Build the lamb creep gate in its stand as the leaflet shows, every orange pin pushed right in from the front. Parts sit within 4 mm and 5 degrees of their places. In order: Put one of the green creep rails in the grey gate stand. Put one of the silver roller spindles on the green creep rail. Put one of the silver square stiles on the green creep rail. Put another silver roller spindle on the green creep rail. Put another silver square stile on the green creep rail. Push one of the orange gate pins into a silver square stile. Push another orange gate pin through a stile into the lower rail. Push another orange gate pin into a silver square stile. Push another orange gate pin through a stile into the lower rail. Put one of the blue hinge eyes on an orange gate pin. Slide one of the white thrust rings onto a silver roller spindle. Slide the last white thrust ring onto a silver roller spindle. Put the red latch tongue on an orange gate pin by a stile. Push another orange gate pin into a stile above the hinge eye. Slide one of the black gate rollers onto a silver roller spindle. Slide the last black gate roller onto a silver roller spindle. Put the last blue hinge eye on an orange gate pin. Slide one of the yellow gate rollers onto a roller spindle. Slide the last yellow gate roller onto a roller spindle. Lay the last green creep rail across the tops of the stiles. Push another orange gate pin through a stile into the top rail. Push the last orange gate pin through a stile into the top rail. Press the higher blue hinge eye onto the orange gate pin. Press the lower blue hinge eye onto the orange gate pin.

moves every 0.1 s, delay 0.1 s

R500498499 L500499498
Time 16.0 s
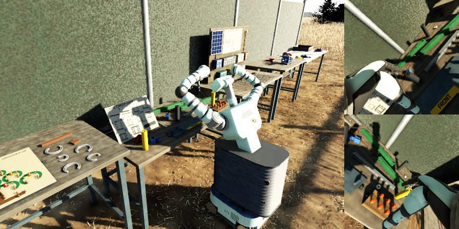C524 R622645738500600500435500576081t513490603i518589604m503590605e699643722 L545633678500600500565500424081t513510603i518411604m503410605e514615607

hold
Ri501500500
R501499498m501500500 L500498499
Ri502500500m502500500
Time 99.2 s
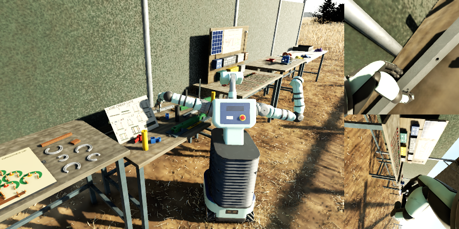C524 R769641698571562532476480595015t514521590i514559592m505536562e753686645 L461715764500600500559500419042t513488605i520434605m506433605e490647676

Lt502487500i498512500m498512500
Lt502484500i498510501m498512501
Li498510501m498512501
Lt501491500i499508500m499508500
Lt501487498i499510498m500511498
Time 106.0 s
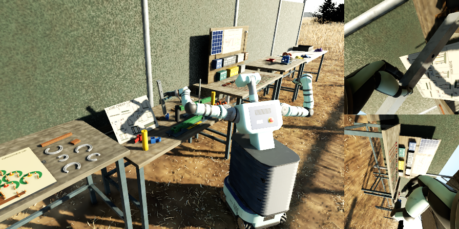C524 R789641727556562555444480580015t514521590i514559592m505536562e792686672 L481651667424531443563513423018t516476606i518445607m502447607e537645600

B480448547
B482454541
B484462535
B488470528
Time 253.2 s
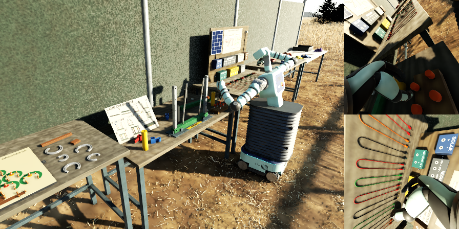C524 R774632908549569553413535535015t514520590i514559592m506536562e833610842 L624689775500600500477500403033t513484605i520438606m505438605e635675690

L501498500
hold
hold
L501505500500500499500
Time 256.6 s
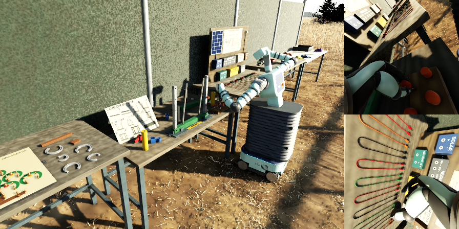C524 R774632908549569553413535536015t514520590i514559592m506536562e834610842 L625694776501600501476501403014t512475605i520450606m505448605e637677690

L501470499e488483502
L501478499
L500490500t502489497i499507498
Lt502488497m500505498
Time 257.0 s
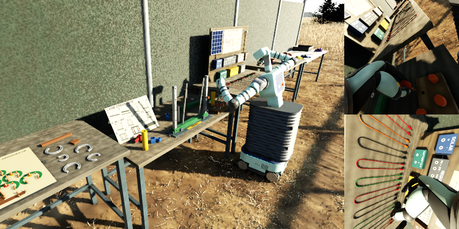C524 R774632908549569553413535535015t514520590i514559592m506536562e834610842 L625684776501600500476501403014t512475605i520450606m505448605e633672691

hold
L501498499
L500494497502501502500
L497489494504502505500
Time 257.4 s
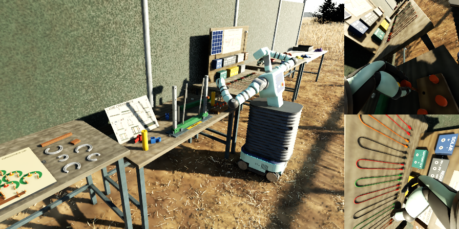C524 R774632908549569553413535535015t514520590i514559592m506536562e834610842 L624683776500600502475502403013t513475605i521450606m506448605e634672690

L495485490506503509500
L493482484508504512500
L493484479509505514500e515512486
L494489475509505515500e521519486
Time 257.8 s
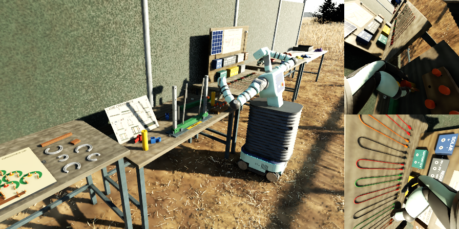C524 R774632908549569553413535535015t514520590i514559592m506536562e834610842 L621676770483598514468508406013t513474605i521450606m506448605e638674685

L495494473510505515500e527524487
L496498470510505515500e533528488
L497503467509504515500e538530491
L497508466509504515500e542531495
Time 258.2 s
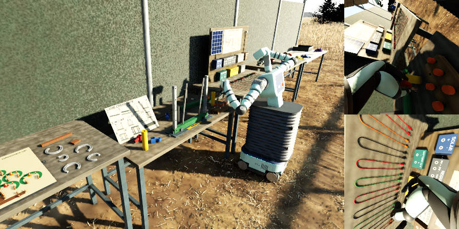C524 R774632907549569553413535535015t514520590i514559592m506536562e834610842 L618675757463588531459515410013t513474605i521450606m506448605e653686679

L497512465508504514500e544530499
L498514465507503514500e543527503
L498516467507503514500e541525507
L498518467507503513500e538521510
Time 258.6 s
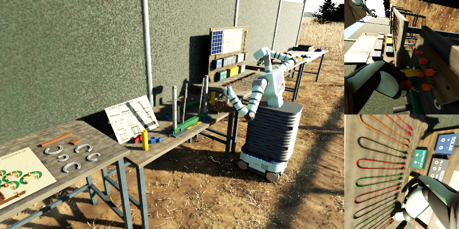C524 R774632907549569553413535535015t514520590i514559592m506536562e833610843 L616681743448573544451517415013t513474605i521450606m506448605e672699679

L497519467507503513500
L497520467507503513500
L496522467507503514500t503488496i498508497
L494523467507503514500
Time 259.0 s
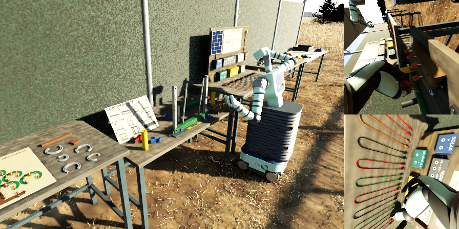C524 R774632907549569553413535535015t514520590i514559592m506536562e833610843 L613689728437555555444516419013t513474605i521450606m506448605e686705684

L492525467507503515500e510508513
L491527466508503516500e504506512
L489527468507503516500e497503508
L486525471507503516500e489501505
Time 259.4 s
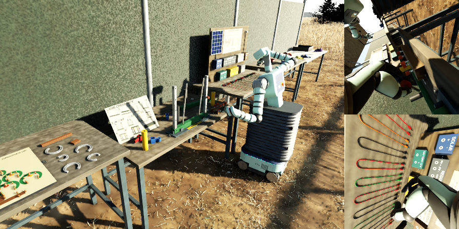C524 R774632908549569553413535535015t514520590i514559592m506536562e833610843 L608701714429532563436511424013t514475604i521450606m506449605e689707688

L482523475507503516500
L479521479506503517500
L480517484504502515500
L484510491503501511500
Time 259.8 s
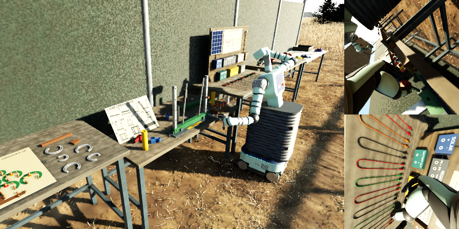C524 R774632907549569553413535535015t514520590i514559592m506536562e833610843 L600709704428507569431502427013t514475604i521450606m506449605e680706688

L490504496502501506500
hold
L500499500t500488497
hold
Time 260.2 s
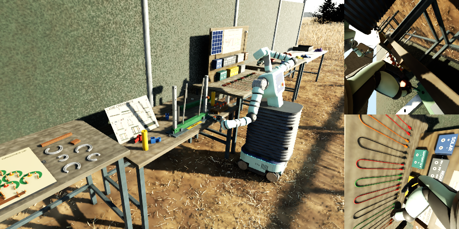C524 R774632907549569553413535535015t514520590i514559592m506536562e833610843 L597711704428502570430500428013t514475604i521450606m506449605e676705688

hold
L498499502
L494499505501500501500
L492499507501500502500
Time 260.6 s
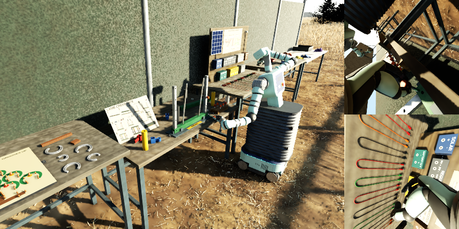C524 R774632907549569553413535536015t514520590i514559592m506536562e833610843 L596711705428501569431500428013t513475605i521450606m506449605e675705689

L492499508501501502500
L494498506
L496498504
L497498503
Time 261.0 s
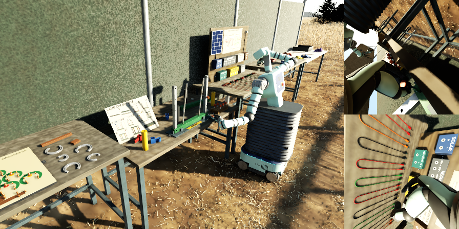C524 R774632907549569553413535535015t514520590i514559592m506536562e833610843 L593711708429499570430500429013t513475605i521450606m506449605e672705691

L498499503
L498499502
hold
hold
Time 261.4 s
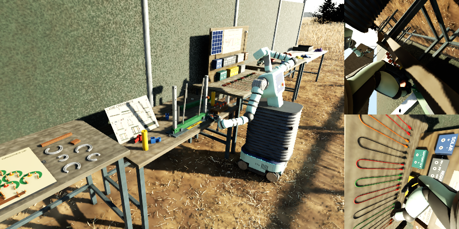C524 R774632907549569553413535535015t514520590i514559592m506536562e833610843 L591711709429499570430500429013t513475605i521450606m506449605e671705691

L500498500
L496498504
L492499508
L490499510
L490498510
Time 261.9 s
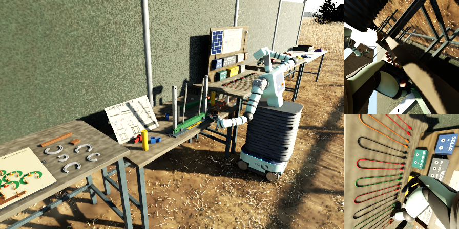C524 R774632907549569553413535536015t514520590i514559592m506536562e833610843 L589711711429499570430500429013t513475605i521450606m506449605e668704694

L491498509e489500511
L492498508
L494499506
L496498504
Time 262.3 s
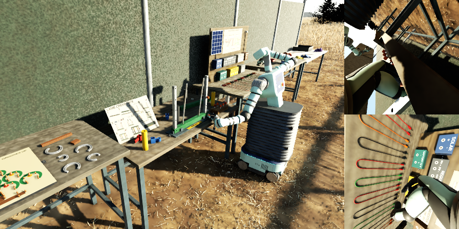C524 R774632907549569553413535535015t514520590i514559592m506536562e833610843 L585711715429499570430500429013t513475605i521450606m506449605e664704697

L498498502
hold
hold
hold
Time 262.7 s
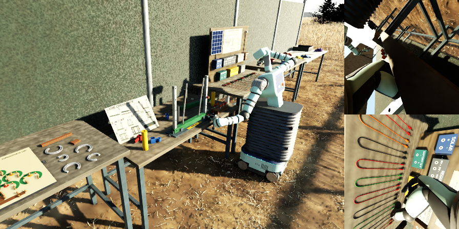C524 R774632907549569553413535536015t514520590i514559592m506536562e833610843 L584711716429499570430500429013t513475605i521450606m506449605e664704698

hold
hold
hold
hold
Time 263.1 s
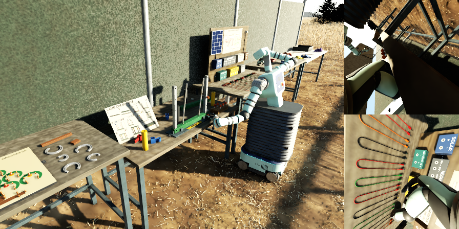C524 R774632907549569553413535536015t514520590i514559592m506536562e833610843 L584711716429499570430500429013t513475605i521450606m506449605e664704698

Lt501494498i499503499m500502499
Lt500499500i500501500m500501500
Lt500501500i500499500m500499500
Lt500501500i500498500m500498500
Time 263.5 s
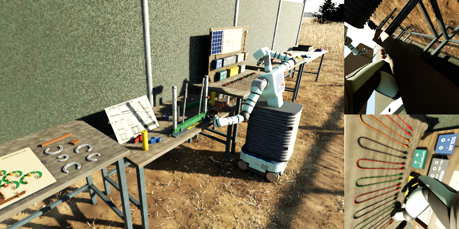C524 R774632907549569553413535535015t514520590i514559592m506536562e833610843 L584711716429499570430500429015t513476605i521449606m506448605e664704698

Lt500502500i500498500m500497500
Lt500503500i500497500m500497500
Lt500507500i499489499m500492500
hold
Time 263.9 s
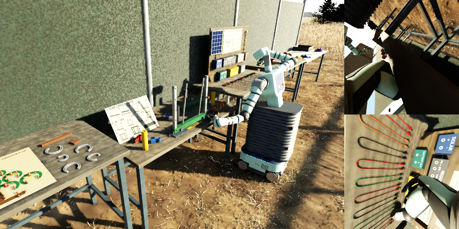C524 R774632907549569553413535535015t514520590i514559592m506536562e833610843 L584711716429499570430500429024t513480605i521444606m506443605e664704698

Li499493500
hold
Lm500499500
Li500501500
L505499496
